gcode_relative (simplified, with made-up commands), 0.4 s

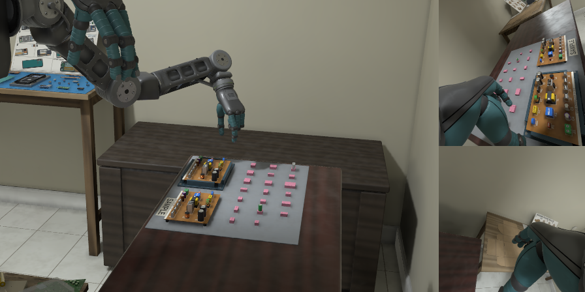R 632 -71 507, 0 0 -100, 100 0 0, 96, tips 15 -12 123, 21 106 124, 4 106 125, -13 107 122. L 224 764 97, 0 -1 -100, -93 38 0, 39, tips 15 -9 125, 15 -84 125, 7 -43 74, -10 -40 66. Base. Camera 1262 -611 682, -58 74 -34, 78 62 2

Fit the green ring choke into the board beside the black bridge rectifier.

M2
